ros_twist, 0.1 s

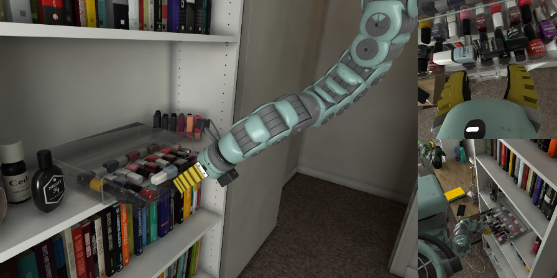R 548 193 32, 70 4 -71, 4 -100 -1, 62. Camera 195 682 348, 51 -79 -34, -83 -55 6

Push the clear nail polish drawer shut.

twist: {linear: {x: 0.143, y: 0.010, z: -0.006}, angular: {x: 0.00, y: 0.00, z: 0.00}}
gripper: {position: 0.060}
